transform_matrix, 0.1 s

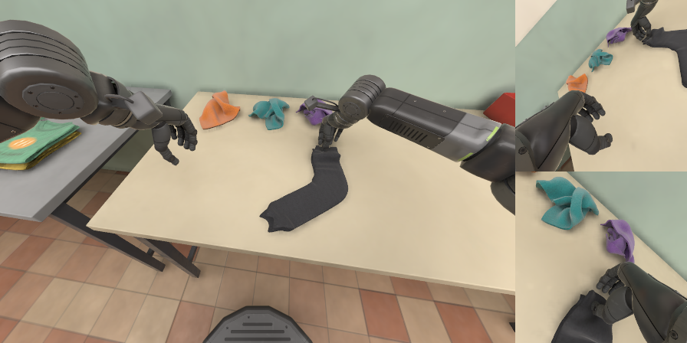R 661 -224 17, -10 2 -99, 98 -15 -10, 25, tips 15 27 124, 21 68 125, 4 68 125, -13 69 122, -28 71 109. L 497 171 133, 0 1 -100, -92 39 0, 37, tips 15 -21 124, 21 -72 125, 4 -73 125, -13 -73 121, -28 -75 109. Base. Head 0 34. Camera 206 0 399, 66 0 -75, 0 -100 0
right matrix: 0.151 0.984 -0.099 0.661 0.988 -0.150 0.020 -0.224 0.005 -0.101 -0.995 0.017; gripper: 0.025; thumb: 0.015 0.027 0.124; index: 0.021 0.068 0.125; middle: 0.004 0.068 0.125; ring: -0.013 0.069 0.122; little: -0.028 0.071 0.109
left matrix: -0.393 -0.920 0.002 0.497 -0.919 0.393 0.007 0.171 -0.007 0.001 -1.000 0.133; gripper: 0.037; thumb: 0.015 -0.021 0.124; index: 0.021 -0.072 0.125; middle: 0.004 -0.073 0.125; ring: -0.013 -0.073 0.121; little: -0.028 -0.075 0.109
base: 0.000 0.000 0.000
head: -0.001 0.601

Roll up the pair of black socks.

right matrix: 0.151 0.983 -0.100 0.660 0.989 -0.150 0.019 -0.224 0.004 -0.102 -0.995 0.012; gripper: 0.029; thumb: 0.015 0.024 0.125; middle: 0.004 0.068 0.126
left matrix: -0.393 -0.920 0.001 0.498 -0.920 0.393 0.006 0.171 -0.006 0.001 -1.000 0.133; middle: 0.004 -0.072 0.125; little: -0.028 -0.074 0.109
head: -0.002 0.601
